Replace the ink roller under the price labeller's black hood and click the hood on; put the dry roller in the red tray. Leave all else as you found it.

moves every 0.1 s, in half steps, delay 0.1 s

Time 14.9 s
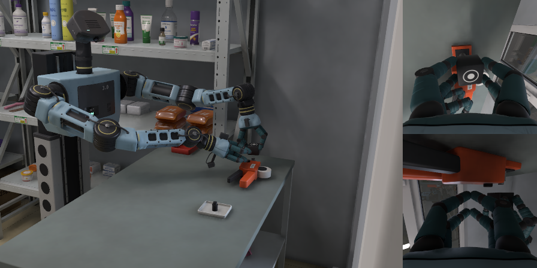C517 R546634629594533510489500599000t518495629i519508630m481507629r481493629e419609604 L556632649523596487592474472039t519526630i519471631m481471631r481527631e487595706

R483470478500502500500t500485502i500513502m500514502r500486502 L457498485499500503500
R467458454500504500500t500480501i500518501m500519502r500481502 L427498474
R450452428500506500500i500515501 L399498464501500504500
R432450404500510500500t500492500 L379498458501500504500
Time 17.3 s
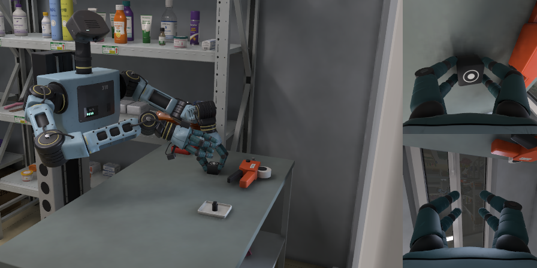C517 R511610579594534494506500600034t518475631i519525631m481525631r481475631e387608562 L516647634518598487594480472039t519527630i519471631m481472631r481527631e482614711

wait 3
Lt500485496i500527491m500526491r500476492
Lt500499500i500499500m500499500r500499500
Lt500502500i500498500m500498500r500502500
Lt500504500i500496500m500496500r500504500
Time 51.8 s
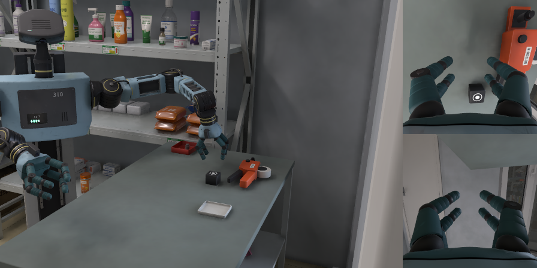C517 R412610495576534444559500581034t518475631i519525631m481525631r481475631e299608548 L516635632519597515594487468058t519538631i519463631m481462631r481537631e472577693

L493498436501508498500
L493498431501508498500
L494500430501508498500
L494508434500508500500
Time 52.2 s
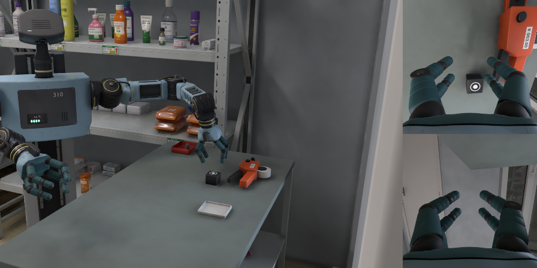C517 R412611495576534444559500581034t518475631i519525631m481525631r481475631e299608548 L515635623520597515592487464058t519538631i519463631m481462631r481537631e475582687

L495520443
L495540461498504499500
L496556479
L497558492
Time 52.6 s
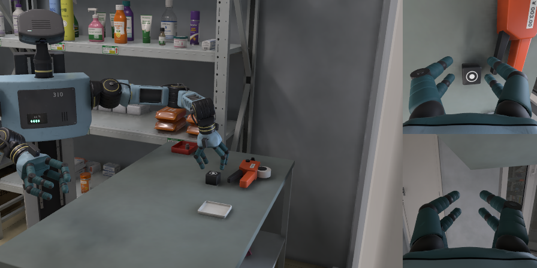C517 R412611495576534444559500581034t518475631i519525631m481525631r481475631e299608548 L515639614520597514591487461058t519538631i519463631m481462631r481537631e478589679

L497548501
L497532501
L497518501
L497508501
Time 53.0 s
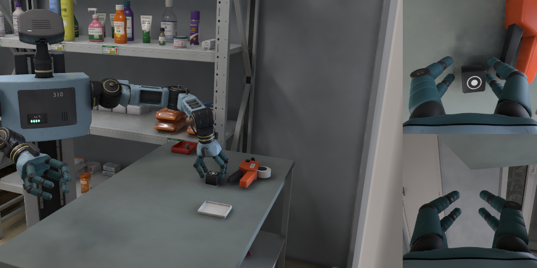C517 R412611495576534444559500581034t518475631i519525631m481525631r481475631e299608548 L515647614520597514591487461058t519538631i519463631m481462631r481537631e478591679

hold
hold
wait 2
L496498489501502498500
L496498479
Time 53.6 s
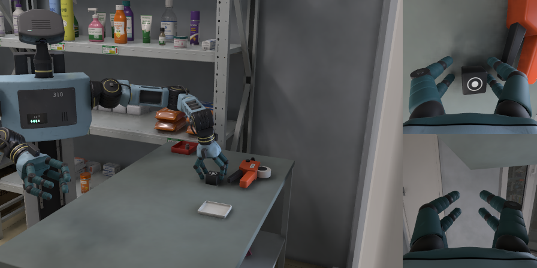C517 R412611495576534444559500581034t518475631i519525631m481525631r481475631e299608548 L515647614520597514591486461058t519538631i519463631m481462631r481537631e478591679

L496498474500504500500
L496498474
L497498483
L496498489500502500500
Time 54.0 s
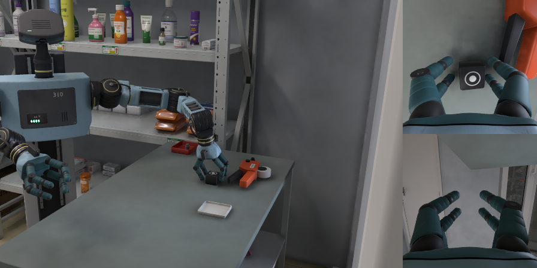C517 R412611495576534444559500581034t518475631i519525631m481525631r481475631e299608548 L515647610521597514591486460058t519538631i519463631m481462631r481537631e478593676

hold
hold
hold
L498498499
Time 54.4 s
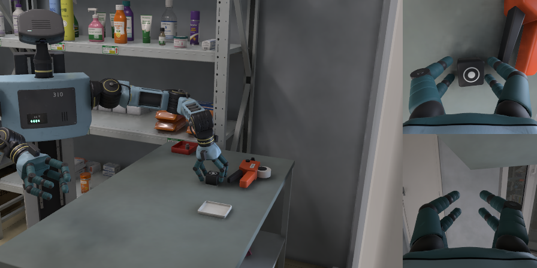C517 R412611495576534444559500581034t518475631i519525631m481525631r481475631e299608548 L514647609521597514590487459058t519538631i519463631m481462631r481537631e478594674

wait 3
Lt500488500i500512500m500512500r500488500
hold
Lt500488500i500512500m500512500r500488500
Lt500497499i500505499m500505499r500495499
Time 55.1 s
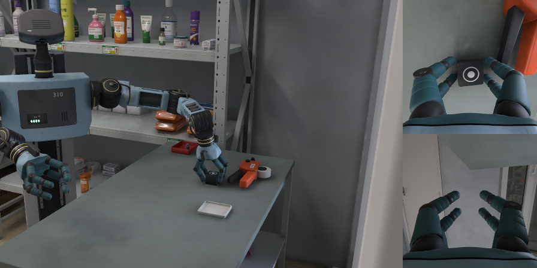C517 R412611495576534444559500581034t518475631i519525631m481525631r481475631e299608548 L515647609521597514590486459042t519529631i519470631m481470631r481529631e478594674

Lt500485495i500524492m500523493r500478493
L497498501t500474489i500541481m500539482r500461482
Lt500469486i500547474m500546475r500455475
Lm500546475
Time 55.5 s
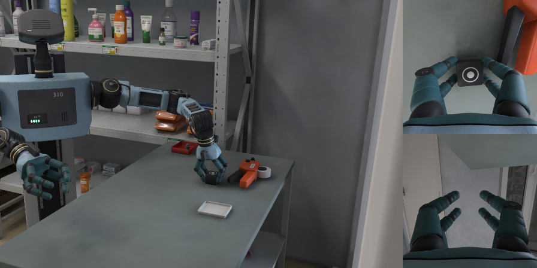C517 R412611495576534444559500581034t518475631i519525631m481525631r481475631e299608548 L515647609521597514590487459038t519526630i519471631m481472631r481527631e478594674

Li500547473
Lm500546474
L497488501
L497472501
L497454501
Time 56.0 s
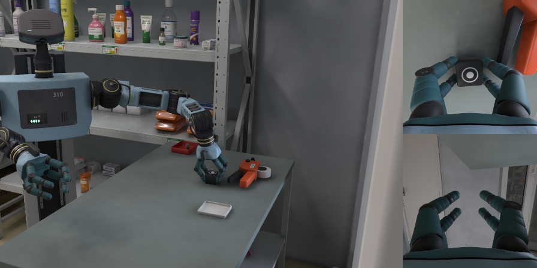C517 R412611495576534444559500581034t518475631i519525631m481525631r481475631e299608548 L515647609521597514590486459038t519526630i519471631m481472631r481526630e478594674

L498440504
L508432512
L526428529502498501500
L553438552502496501500
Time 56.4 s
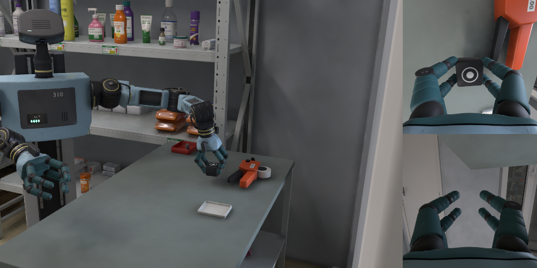C517 R412611495576534444559500581034t518475631i519525631m481525631r481475631e299608548 L515638610521597514590486459038t519526630i519471631m481472631r481526630e478593674

L582456576501492503500
L603476594501490503500
L613488605501490503500
L616494608501492503500
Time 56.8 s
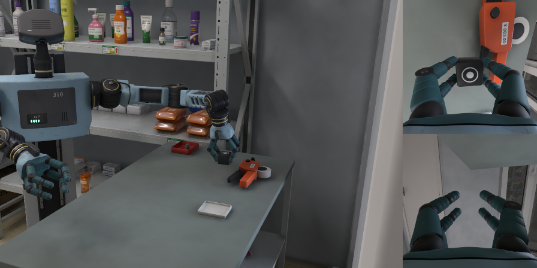C517 R412611495576534444559500581034t518475631i519525631m481525631r481475631e299608548 L528631621518597515592488463038t519526630i519471631m481472631r481526630e478589677

L616494608502492501500
L607496600502492501500
L591498586502492501500
L569502566
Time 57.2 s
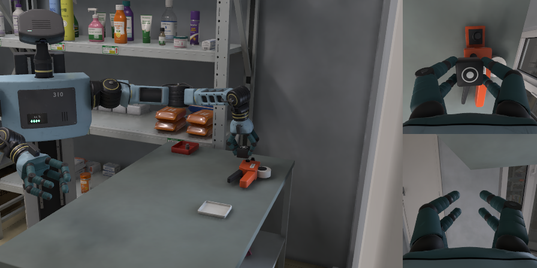C517 R412611495576534444559500581034t518475631i519525631m481525631r481475631e299608548 L546631637515598516594491467038t519526630i519471631m481472631r481526630e478589677

L547506547503496499500
L526508529
L513508515
L504506506
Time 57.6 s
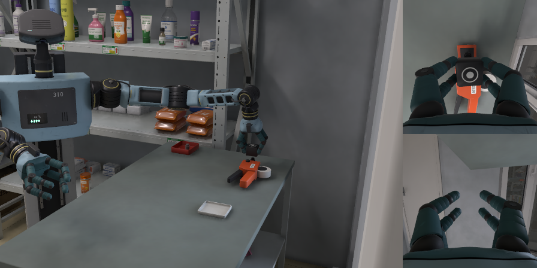C517 R412611495576534444559500581034t518475631i519525631m481525631r481475631e299608548 L554632644514598517595491469038t519526630i519471631m481472631r481526630e479589671

L499504502
hold
hold
hold
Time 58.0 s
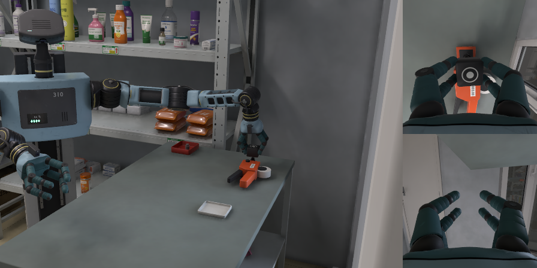C517 R412611495576534444559500581034t518475631i519525631m481525631r481475631e299608548 L555633645515597517595491469038t519526630i519471631m481472631r481526630e479590671

Lt500472488r500457476
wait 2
L500502515
L500510529497502501500
L501524531
L500536524
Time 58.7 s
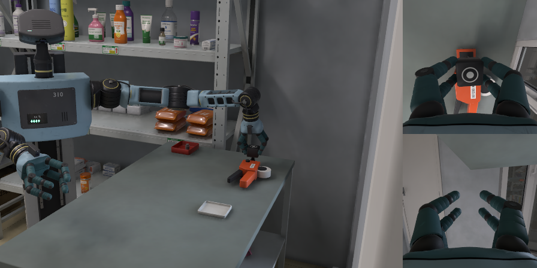C517 R412611495576534444559500581034t518475631i519525631m481525631r481475631e299608548 L555634647515597517594491468038t519526630i519472631m481472631r481526630e479590672

L499546513500502500500
L498548505
L497542501
L497534501
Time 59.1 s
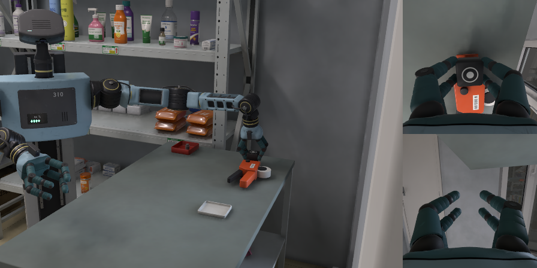C517 R412611495576534444559500581034t518475631i519525631m481525631r481475631e299608548 L556641649515598516594491468038t519526630i519472631m481472631r481526630e479591674

L495526502
L496522500
L495520502
L497526501
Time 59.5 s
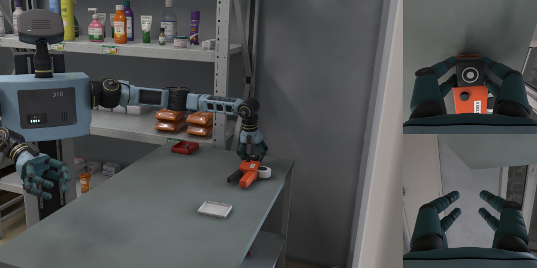C517 R412610495576534444559500581034t518475631i519525631m481525631r481475631e299608548 L555645649515597516594491468038t519526630i519472631m481472631r481527630e479592674

hold
Lt500470487i500545475m500544475
L500514500
L500502500
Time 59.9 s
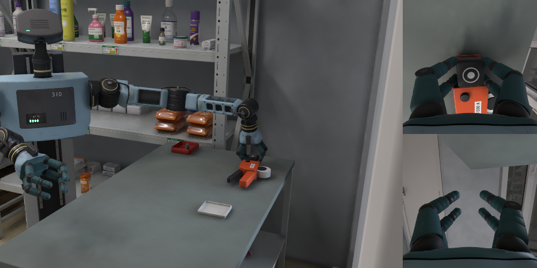C517 R412610495576533444559499581034t518475631i519525631m481525631r481475631e299608548 L555645649516597516594490468038t519527630i519473631m481473630r481527630e479592674

L500496500
L499492502
L499490502
L497488501
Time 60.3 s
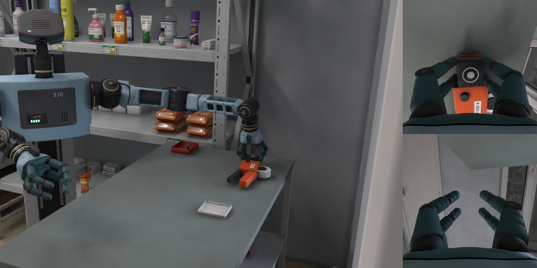C517 R413611495576534444559500581034t518475631i519525631m481525631r481475631e299608548 L555645649515598516594491467038t519527630i519472631m481473630r481527630e479592674

hold
hold
hold
hold
hold
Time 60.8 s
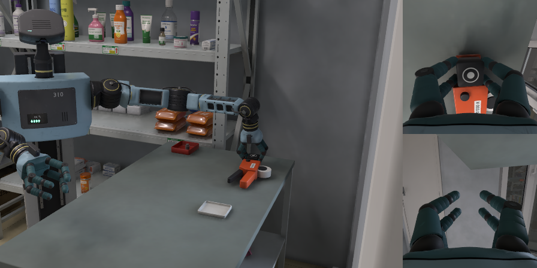C517 R413611495576534444559500581034t518475631i519525631m481525631r481475631e299608548 L555644649515597517594491467038t519527630i519472631m481473631r481527630e479591674

L497500501t500484495i500525491m500525491r500475491
L497504503t500499500i500499500m500501500r500501500
Lt500502500i500498500m500498500r500502500
Lt500504500i500497500m500497500r500504500
L496500500t500511500i500491500m500490500r500511500
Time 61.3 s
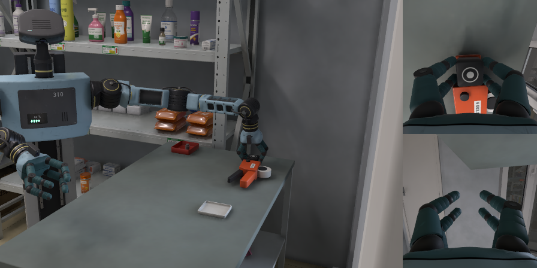C517 R412611495576534444559500581034t518475631i519525631m481525631r481475631e299608548 L555645649515597517594491467043t519529630i519469631m481470631r481529631e479592674

L496496500t500513501i500488500m500488500r500513500
L497478501t500509501i500492500m500491500r500509500
L495454502t500503501m500496500r500504500
L488426503
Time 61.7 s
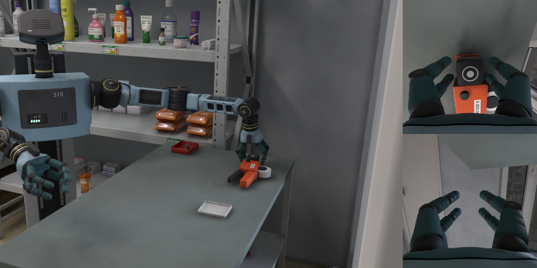C517 R412611495576534444559500581034t518475631i519525631m481525631r481475631e299608548 L555643649515598516594491467065t519541631i519460631m481460631r481540631e479592674

L477406503
L461398505
L447402505
L447420507
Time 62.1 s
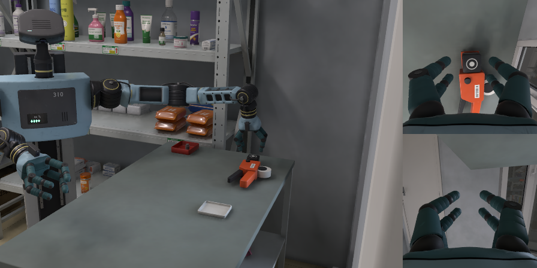C517 R412611495576534444559500581034t518475631i519525631m481525631r481475631e299608548 L552629649515597516594491467065t519540631i519459631m481459631r481541631e478588677

L456442507
L470464504
L481480503
hold
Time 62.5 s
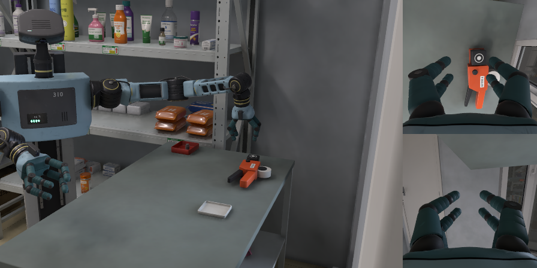C517 R412611495576534444559500581034t518475631i519525631m481525631r481475631e299608548 L546620650515597516594491467065t519540631i519459631m481459631r481541631e477583684

L495494502
hold
hold
hold
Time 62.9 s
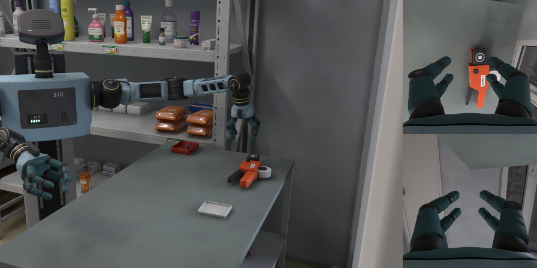C517 R412611495576534444559500581034t518475631i519525631m481525631r481475631e299608548 L545620650515598516594491467065t519540631i519459631m481459631r481541631e476583685

hold
hold
hold
hold
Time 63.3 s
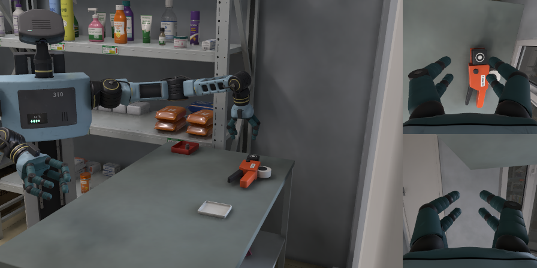C517 R412611495576534444559500581034t518475631i519525631m481525631r481475631e299608548 L545620650515598516594491467065t519540631i519459631m481459631r481541631e476583684

hold
hold
hold
hold
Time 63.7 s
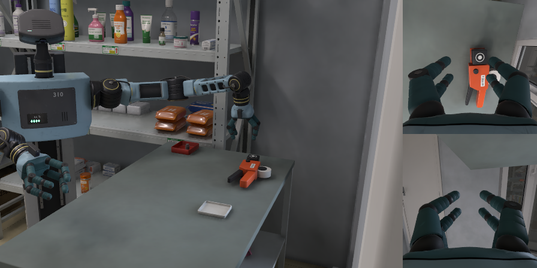C517 R412611495576534444559500581034t518475631i519525631m481525631r481475631e299608548 L545620650515598516594491467065t519540631i519459631m481459631r481541631e476583684

done
